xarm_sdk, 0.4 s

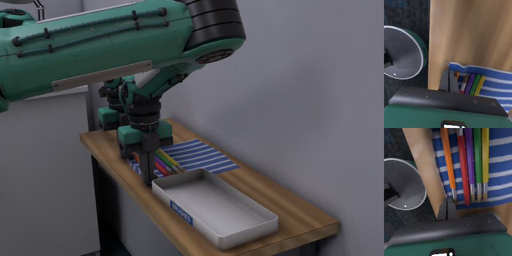R 524 -97 13, 0 0 -100, 97 -25 0, 2. L 562 62 13, -1 0 -100, 97 -24 -1, 2. Base. Camera -39 -978 477, 59 74 -32, 78 -63 -3
right.set_servo_cartesian([524.4, -97.4, 13.0, 179.8, 0.0, 75.5])
right.set_gripper_position(14)
left.set_servo_cartesian([561.9, 61.5, 13.1, -179.7, 0.3, 76.2])
left.set_gripper_position(14)
base.move(0.0, 0.0, 0.0)

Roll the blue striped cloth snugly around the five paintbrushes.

right.set_servo_cartesian([511.0, -93.8, 20.3, 179.8, 0.0, 75.5])
right.set_gripper_position(11)
left.set_servo_cartesian([548.1, 63.5, 20.3, -180.0, 0.1, 76.2])
left.set_gripper_position(12)
